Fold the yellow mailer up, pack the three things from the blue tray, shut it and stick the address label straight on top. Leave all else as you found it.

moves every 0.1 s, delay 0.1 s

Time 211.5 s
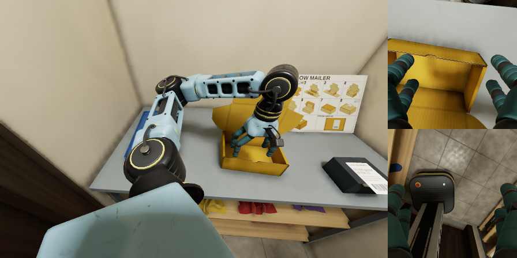C541 R597580219499600499537500407112t518434631i519566631m481566631r481434631e575527146 L540580325500600500400500497090t519553631i519447631m481447631r481553631e473548357 E568541

L439491540498474500500t500493501i500511501m500511501r500488501
L429492547497469500500t500499500i500501500m500501500r500498500
L425493551498466500500t500493500i500511500m500510500r500488500
L425497554498465499500t500502499i500497499m500497499r500504499
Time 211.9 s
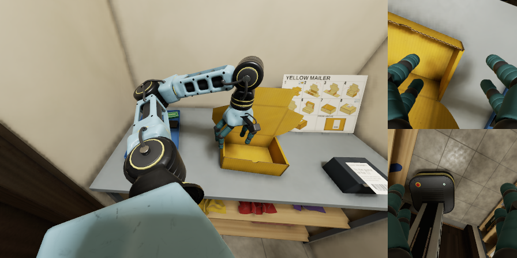C541 R597580219499600500537500407112t518434631i519566631m481566631r481434631e575527146 L523578337502600497404501470080t519549632i519453632m481453632r481546631e449552352 E568541

L426500556499464499500e428506454
Re500498501 L429506560500464499500e436491449
L431510563500464500500r500503500e446473448
L434514566500464500500e461471456
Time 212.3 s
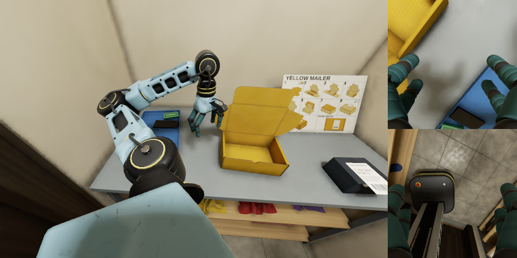C541 R597580219499600500537500407112t518434631i519566631m481566631r481434631e575527146 L502579355506600496422502437083t519550631i519451631m481451631r481549631e428552337 E568541

L437517569500465500500e475477468
L440520571500465499500
L441524572500465499500
L442526572500465499500
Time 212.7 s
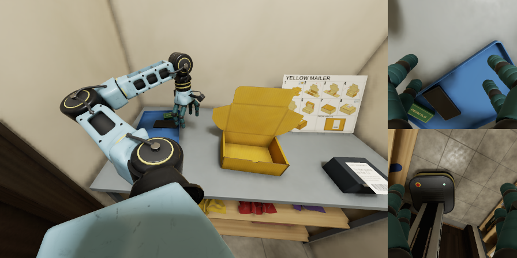C541 R597580220500600500537500407112t518434631i519566631m481566631r481434631e575527147 L483584376508600496450501413084t519550631i519450631m481450631r481550631e422546329 E568541

L443528569500466500500
L450534561500470500500e509503512
L459541549501475500500e509508513
L472547532501483501500
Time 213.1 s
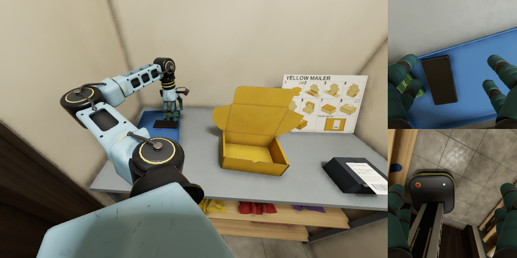C541 R598580219500600500537500407112t518434631i519566631m481566631r481434631e575527146 L469592395511599497479499402084t519550631i519450631m481450631r481550631e424545331 E568541

L484547517
L493535506
hold
hold
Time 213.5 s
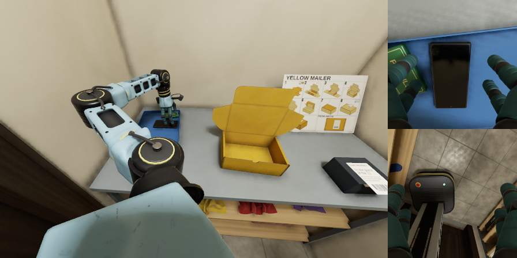C541 R597580219500600499537500407112t518434631i519566631m481566631r481434631e575527146 L462606403510599498494499400084t519550631i519450631m481450631r481550631e426548334 E568541

L499502499501500500500
hold
hold
L501502498
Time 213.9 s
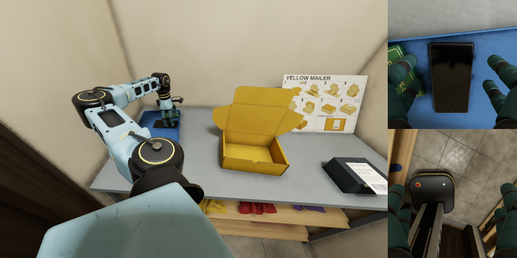C541 R598580219500600499537500407112t518434631i519566631m481566631r481434631e575527147 L462608403510599499494500400084t519550631i519450631m481450631r481550631e425548334 E568541

L502504497500499500500
L502510497
L501515497
L500518498
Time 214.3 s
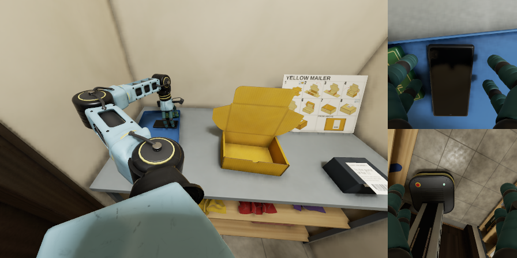C541 R597580219500600499537500407112t518434631i519566631m481566631r481434631e575527147 L463610403510599499495500400084t519550631i519450631m481450631r481550631e425548334 E568541

L500516498
L499511498
hold
L499502499
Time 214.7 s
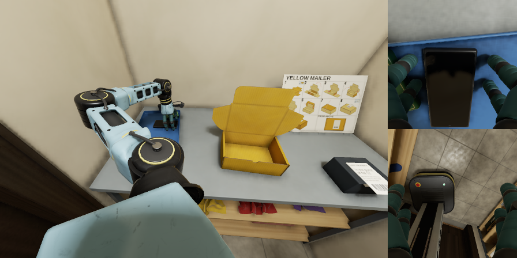C541 R597580219500600499537500407112t518434631i519566631m481566631r481434631e575527146 L463615402510599499495500400084t519550631i519450631m481450631r481550631e426549334 E568541

hold
hold
L500499499
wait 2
L500498498
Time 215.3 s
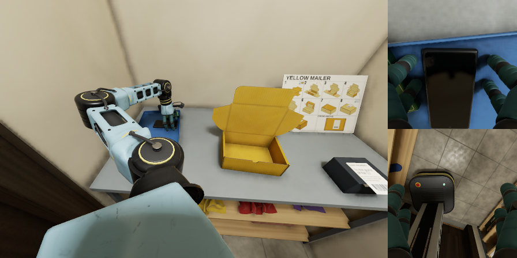C541 R597580219500600499537500407112t518434631i519566631m481566631r481434631e575527147 L463615403510599499495500400084t519550631i519450631m481450631r481550631e426549334 E568541

L501498498
hold
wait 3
L499499500t500494500i500506500m500505500r500495500
L499500501
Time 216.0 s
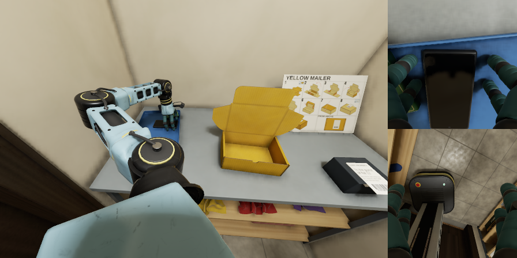C541 R597580219500600499537500407112t518434631i519566631m481566631r481434631e575527147 L463615402510599499495500400084t519550631i519450631m481450631r481550631e426549334 E568541

L499500502t500494500i500506500m500505500r500495500
L500500502t500494500i500506500m500505500r500495500
Lt500494500i500506500m500505500r500495500
Lt500494500i500506500m500505500r500495500
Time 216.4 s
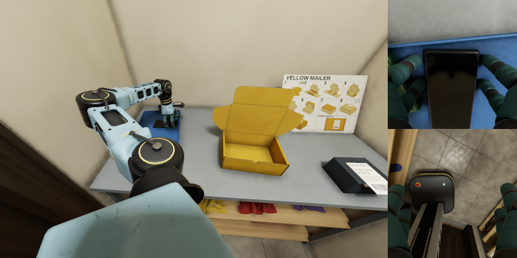C541 R597580219500600499537500407112t518434631i519566631m481566631r481434631e575527147 L463615403510599499495500400068t519542631i519458631m481456631r481544631e426549335 E568541

Lt500499500i500505500m500505500r500495500
Li500501500m500505500r500495500
Lm500501500r500499500
Lt500492500i500511500m500510500r500490500
L499497499t500485499i500521498m500520498r500480498
L499483499t500481497i500528495m500528495r500472495
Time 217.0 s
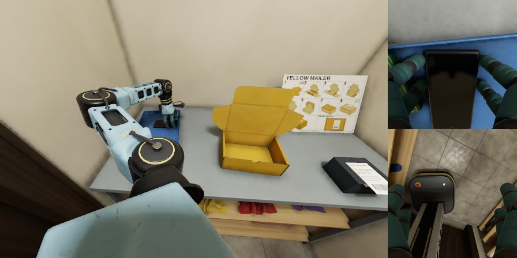C541 R597580219500600499537500407112t518434631i519566631m481566631r481434631e575527147 L463615404510599499495500400063t519539631i519460631m481460631r481540631e426549335 E568541

L500467498e497498496
L504449492e496495495
L510440483t500494499i500514497m500522496r500478496e494493492
L521443465500501500500t500497500i500508499m500516498r500484498e489491485
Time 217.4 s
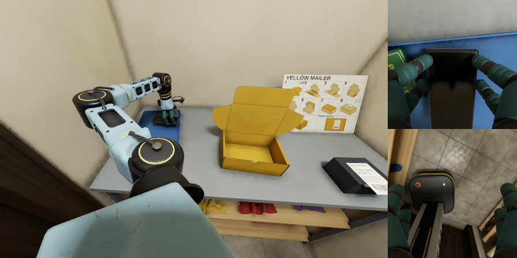C541 R597580219500600499537500407112t518434631i519566631m481566631r481434631e575527146 L464606402510599499495500400046t519531630i519469630m481461631r481539631e426548334 E568541

L532451448500502500500t500500501i500503500m500511499r500489499e486493481
L540460434t500502500i500500501m500508499r500492499
L545466426500502500500t500504501i500497501m500505500r500494500
L547469422499502500500t500504500i500496500m500504500r500495500
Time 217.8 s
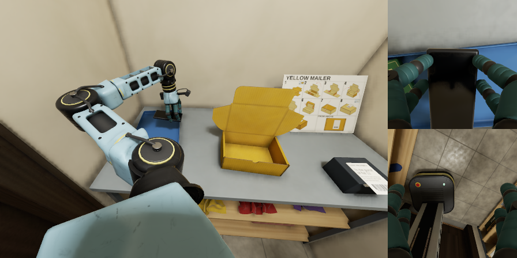C541 R598580219500600499537500407112t518434631i519566631m481566631r481434631e575527146 L474591388511599500494501400047t519532630i519469631m481460631r481540631e422546329 E568541

L548471422499503500500t500504500i500495500m500503500r500496500e496498493
L551474423t500503500i500495500m500502500r500497500e504500505
L554476427498503500500t500497500i500502500m500507500r500492500
L561483434496502501500t500499500i500499500m500502500r500499500
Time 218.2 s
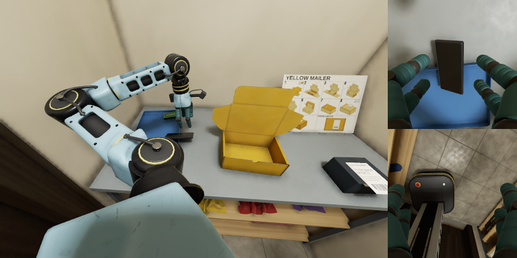C541 R597580220500600499537500407112t518434631i519566631m481566631r481434631e575527147 L491581362510599501491502400055t519536631i519465631m481463631r481536631e420545327 E568541

L568488443495503501500
L576496456497503500500
L581502467500503498500t500501500r500501500
L585509478
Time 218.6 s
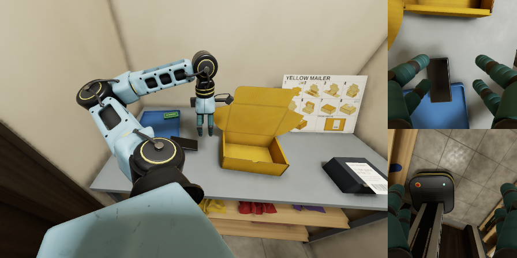C541 R597580220500600499537500407112t518434631i519566631m481566631r481434631e575527147 L510578349508600498488499401055t519535631i519464631m481464631r481536631e430544338 E568541

L586513486500502498500
L587516491500502498500
L588517494500502498500
L587518495500502498500e591528515
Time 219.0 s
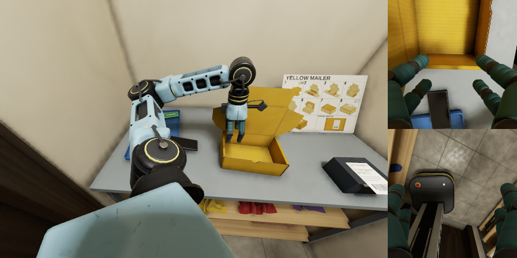C541 R597580219500600499537500407112t518434631i519566631m481566631r481434631e575527146 L536582345509600498486500401056t519536631i519464631m481464631r481536631e455550354 E568541

L583521495e583523505
L568530495501502499500e562519499
L549541496e542518496
L528550497
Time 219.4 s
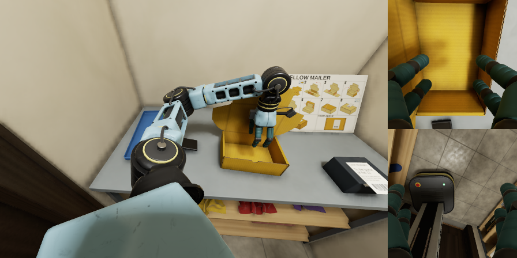C541 R597580219500600499537500407112t518434631i519566631m481566631r481434631e574527146 L559589344509600497484499401056t519536631i519464631m481464631r481536631e481558357 E568541

L513554498
L504555499
L501551499
L500541499
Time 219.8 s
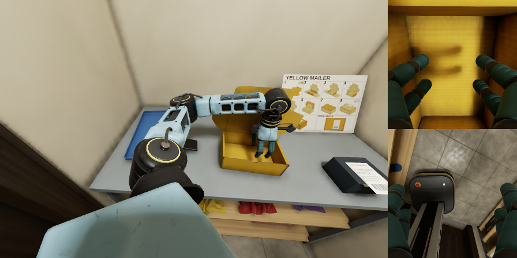C541 R597580219500600499537500407112t518434631i519566631m481566631r481434631e575527146 L565607344509600498484500401056t519536631i519464631m481464631r481536631e485564356 E568541

L499529499
L499518499
L499510499
L499505499
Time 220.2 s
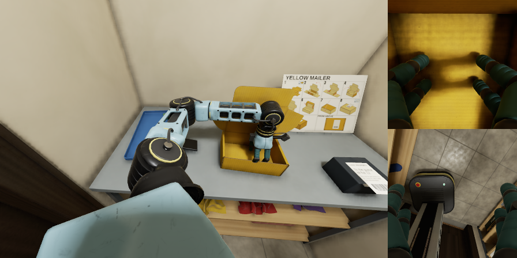C541 R597580219500600499537500407112t518434631i519566631m481566631r481434631e575527146 L565615343510600498484500401056t519536631i519464631m481464631r481536631e484566356 E568541

hold
hold
L499485499t500506500i500494500m500494500r500506500
L499468499t500517500i500483500m500481499r500520499
L499450498
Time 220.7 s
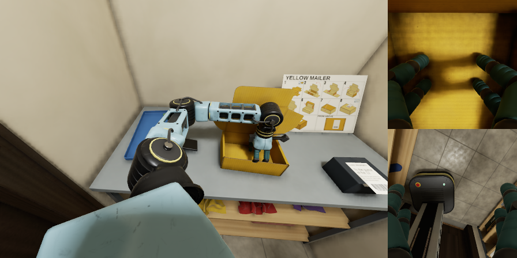C541 R597580219500600499537500407112t518434631i519566631m481566631r481434631e575527146 L565615343510600498484500401058t519537631i519463631m481463631r481537631e484566356 E568541

L497441497t500510500m500489500r500511500
L486440497500499501500m500497500r500503500
L470445499500498503500
L449460502500497506500
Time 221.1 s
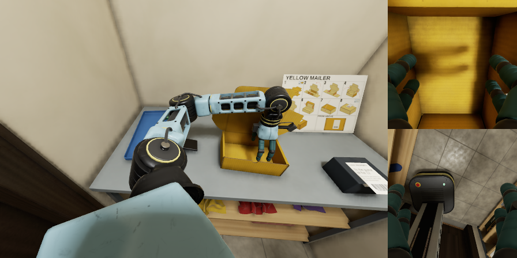C541 R597580219500600499537500407112t518434631i519566631m481566631r481434631e575527146 L564599343510599499484500401089t519553631i519448631m481447631r481554631e485562357 E568541

L431475504500497509500
L420488504500496511500
L415494504500496511500
L413496505500496511500
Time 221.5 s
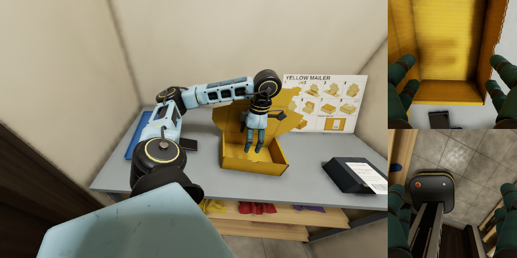C541 R597580219499600499537500407112t518434631i519566631m481566631r481434631e575527146 L543589344503600499488500401090t519553631i519447631m481447631r481554631e466554357 E568541

L413497506500496512500
L414500510500496512500e429472469
L418503516500495512500e434475464
L424509525499495511500e445480463
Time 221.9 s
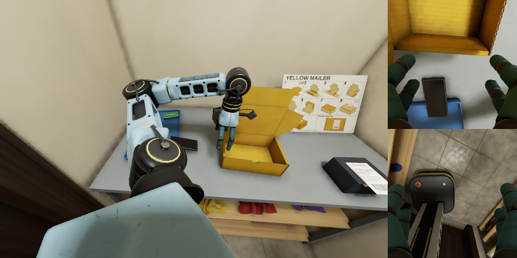C541 R597580219499600499537500407112t518434631i519566631m481566631r481434631e575527146 L520588346493600500491500400090t519553631i519447631m481447631r481554631e449547351 E568541

L431515533499495511500
L439523537500496510500
L447530535500497509500
L459538525
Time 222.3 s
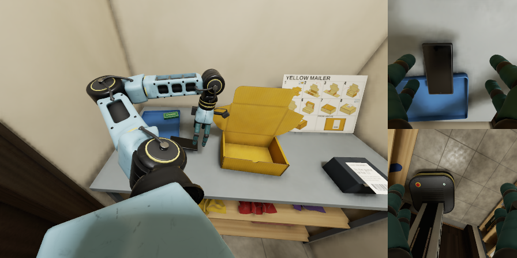C541 R597580219499600499537500407112t518434631i519566631m481566631r481434631e575527147 L497593357482598499497498400090t519553631i519447631m481447631r481554631e432540339 E568541

L471541514501499504500
L483532506
hold
hold
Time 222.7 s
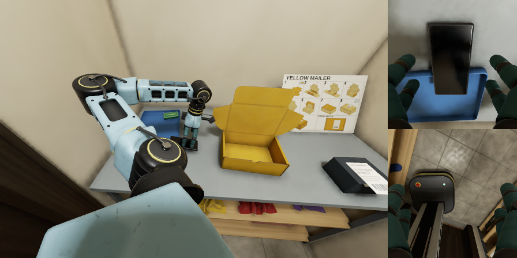C541 R597580219500600499537500407112t518434631i519566631m481566631r481434631e575527146 L488604362478597498498498400090t519553631i519447631m481447631r481554631e429538336 E568541

hold
L499500499500500500500
hold
L499501499t500495500i500505500m500506500r500495500
L496511500
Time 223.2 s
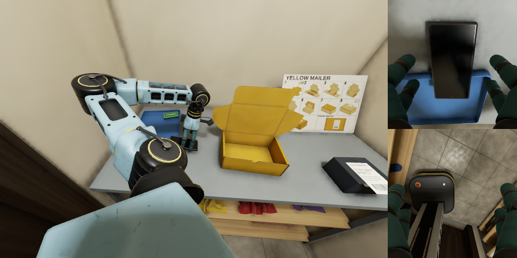C541 R597580219500600499537500407112t518434631i519566631m481566631r481434631e575527147 L487605362477597499498498400090t519553631i519447631m481447631r481554631e429538336 E568541

L494521500t500495500i500505500r500495500
L493524500t500495500i500505500m500506500r500495500e500503501
L494522499t500495500i500505500m500506500r500495500
L496515499t500495500i500505500m500506500r500495500
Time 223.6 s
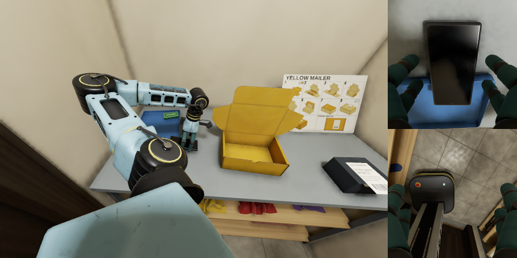C541 R597580219500600499537500407112t518434631i519566631m481566631r481434631e575527147 L486611362477597499498498400076t519546631i519453631m481454631r481547631e429539336 E568541

L497509499t500495500i500505500m500505500r500495500
Lt500495500i500505500m500505500r500495500
Lt500499500i500505500m500505500r500495500
Lt500501500i500505500m500501500r500495500
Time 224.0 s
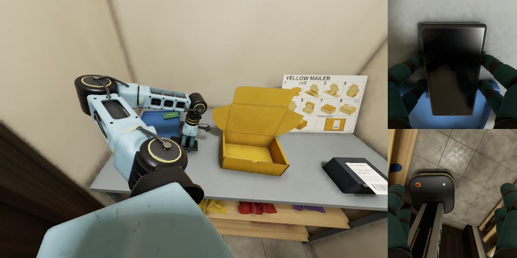C541 R597580219500600499537500407112t518434631i519566631m481566631r481434631e575527147 L485615362477597499498498400066t519541631i519459631m481460631r481542631e429539336 E568541

Lt500495500i500506500m500507500r500493500
Lt500484498i500520497m500521497r500479497
Lt500476496i500534493m500535492r500465493
Lt500474495i500538490m500539489r500462490
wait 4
L499500500
hold
hold
hold
L499485496
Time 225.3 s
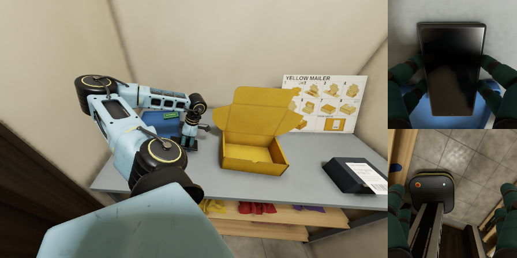C541 R597580219500600499537500407112t518434631i519566631m481566631r481434631e575527147 L485615363477597499498499400062t519539631i519461631m481461631r481539631e429539336 E568541

L499470492
L500455489
L502447486
L512447482500501499500e498503499
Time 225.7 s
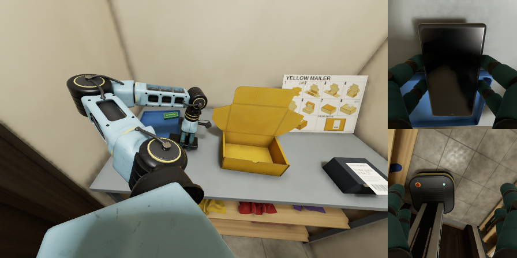C541 R597580219500600499537500407112t518434631i519566631m481566631r481434631e575527146 L485606360478597499498499400062t519539631i519461631m481461631r481539631e428538334 E568541

L524452478500501498500
L539464475499502497500
L551475474499503495500
L560485475499504495500
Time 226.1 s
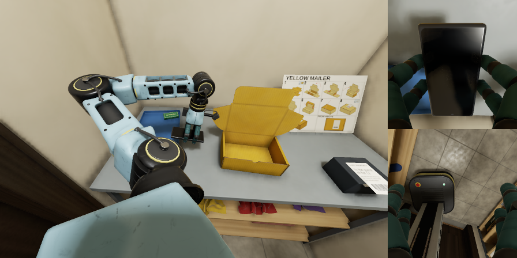C541 R597580220500600499537500407112t518434631i519566631m481566631r481434631e575527147 L493592355480598500497499400062t519539631i519461631m481461631r481539631e429539335 E568541

L565490478499504494500
L567494482500504494500
L569496486500504493500
L570498489500504493500
